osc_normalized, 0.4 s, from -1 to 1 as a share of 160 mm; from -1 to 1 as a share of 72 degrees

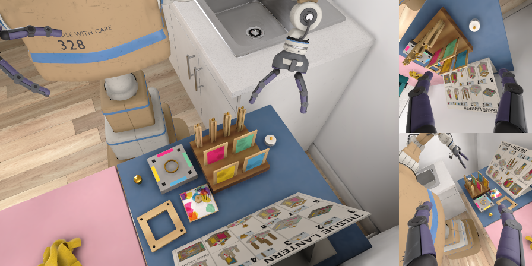R 273 -67 428, 8 82 -57, 94 -25 -23, 126, tips 0 -74 146, 0 74 147. L 363 472 212, 47 -30 -83, 38 92 -12, 126, tips 0 75 146, 0 -74 147. Base. Camera 800 174 872, -51 8 -85, 22 98 -4

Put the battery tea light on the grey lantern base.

[0.000, 0.000, 0.000, 0.000, 0.000, 0.000, -1.00, 0.000, 0.000, 0.000, 0.000, 0.000, 0.000, 0.041, 0.014, -0.021, 0.071, -0.024, -0.089, -1.00, 0.000, 0.000, 0.000, 0.000, 0.000, 0.000, 0.000, 0.000, 0.000]
